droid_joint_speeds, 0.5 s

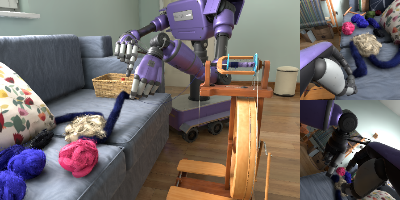R joints 84 1 -85 78 -155 17 -149, 833 395 688, 41 53 -74, 17 75 63, 28, tips 26 44 218, 36 120 219, 4 76 130, -18 70 115, -38 69 104. L joints 37 24 0 105 5 -92 70, 885 557 564, 32 -28 -90, -48 -87 9, 0, tips 30 -66 195, 32 -92 198, 11 -79 110, -18 -75 98, -39 -73 89. Torso joints 180. Camera 1267 1570 885, -41 -86 -29, -90 44 -4

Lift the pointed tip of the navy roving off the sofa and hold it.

[0.13, -0.22, -0.17, -0.48, 0.18, -0.28, -0.01, 0.83, 0.000, 0.000, 0.000, 0.000, 0.000, 0.000, 0.000, 0.000, 0.000, 0.000, 0.000, 0.000, 0.000, 0.000, 0.000, -0.04, 0.00, 0.09, 0.07, 0.34, 0.13, -0.15, 1.00, 0.000, 0.000, 0.000, 0.000, 0.000, 0.000, 0.000, 0.000, 0.000, 0.000, 0.000, 0.000, 0.000, 0.000, 0.000, 0.000]
